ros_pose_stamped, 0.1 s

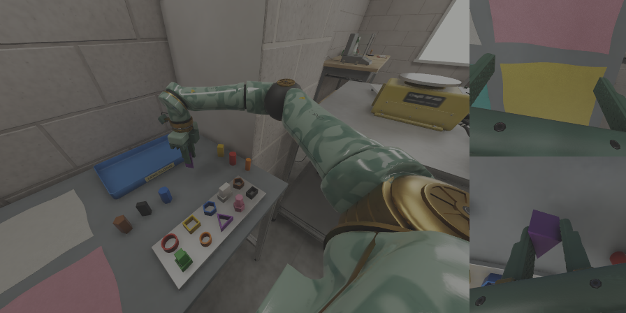R 612 -252 93, 0 0 -100, 51 -86 0, 27. L 451 296 180, -1 0 -100, -99 12 1, 110. Base. Camera 183 -60 458, 55 -54 -63, -70 -71 0
right_pose: {position: {x: 0.6119, y: -0.2523, z: 0.0930}, orientation: {x: -0.965, y: -0.264, z: 0.001, w: 0.001}}
right_gripper: {position: 0.0274}
left_pose: {position: {x: 0.4513, y: 0.2961, z: 0.1800}, orientation: {x: 0.665, y: -0.747, z: -0.006, w: 0.003}}
left_gripper: {position: 0.1100}
base: {forward: 0.0000, left: 0.0000, turn_left: 0.000}

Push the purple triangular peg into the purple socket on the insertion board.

right_pose: {position: {x: 0.6035, y: -0.2499, z: 0.1243}, orientation: {x: -0.959, y: -0.285, z: 0.001, w: 0.001}}
right_gripper: {position: 0.0001}
left_pose: {position: {x: 0.4511, y: 0.2961, z: 0.1801}, orientation: {x: 0.665, y: -0.747, z: -0.006, w: 0.003}}
base: {forward: 0.0002, left: -0.0001, turn_left: 0.000}
